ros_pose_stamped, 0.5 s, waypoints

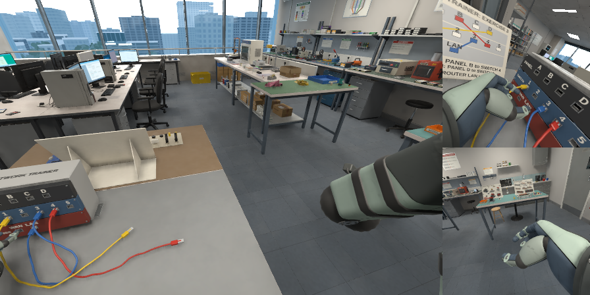R 451 -465 1126, 77 -31 -56, -38 -93 -1, 19, tips 13 17 104, 13 61 105, 5 36 62, -8 34 56. L 569 519 1031, 96 -8 -26, -7 -100 6, 19, tips 12 -18 104, 13 -61 105, 5 -36 63, -8 -34 56. Base. Camera 143 -15 1516, 84 -15 -52, -17 -99 0
right_pose: {position: {x: 0.4508, y: -0.4651, z: 1.1264}, orientation: {x: 0.867, y: -0.172, z: 0.461, w: 0.086}}
right_gripper: {position: 0.0190}
right_thumb: {thumb_x: 0.0130, thumb_y: 0.0173, thumb_z: 0.1045}
right_index: {index_x: 0.0125, index_y: 0.0613, index_z: 0.1051}
right_middle: {middle_x: 0.0054, middle_y: 0.0365, middle_z: 0.0623}
right_ring: {ring_x: -0.0083, ring_y: 0.0340, ring_z: 0.0557}
left_pose: {position: {x: 0.5688, y: 0.5193, z: 1.0308}, orientation: {x: 0.795, y: -0.011, z: 0.606, w: 0.043}}
left_gripper: {position: 0.0186}
left_thumb: {thumb_x: 0.0124, thumb_y: -0.0176, thumb_z: 0.1044}
left_index: {index_x: 0.0128, index_y: -0.0614, index_z: 0.1052}
left_middle: {middle_x: 0.0052, middle_y: -0.0363, middle_z: 0.0626}
left_ring: {ring_x: -0.0084, ring_y: -0.0343, ring_z: 0.0558}
base: {forward: 0.0000, left: 0.0000, turn_left: 0.000}

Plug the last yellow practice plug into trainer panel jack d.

right_pose: {position: {x: 0.4499, y: -0.4651, z: 1.1269}, orientation: {x: 0.867, y: -0.172, z: 0.461, w: 0.085}}
right_gripper: {position: 0.0191}
right_thumb: {thumb_x: 0.0127, thumb_y: 0.0170, thumb_z: 0.1043}
right_index: {index_x: 0.0122, index_y: 0.0617, index_z: 0.1048}
right_middle: {middle_x: 0.0053, middle_y: 0.0368, middle_z: 0.0620}
right_ring: {ring_x: -0.0083, ring_y: 0.0338, ring_z: 0.0564}
left_pose: {position: {x: 0.5613, y: 0.3452, z: 0.9956}, orientation: {x: 0.859, y: -0.236, z: 0.436, w: 0.124}}
left_gripper: {position: 0.0188}
left_thumb: {thumb_x: 0.0122, thumb_y: -0.0178, thumb_z: 0.1044}
left_index: {index_x: 0.0129, index_y: -0.0615, index_z: 0.1052}
left_middle: {middle_x: 0.0052, middle_y: -0.0364, middle_z: 0.0628}
left_ring: {ring_x: -0.0084, ring_y: -0.0342, ring_z: 0.0556}
base: {forward: 0.0001, left: 0.0000, turn_left: 0.000}
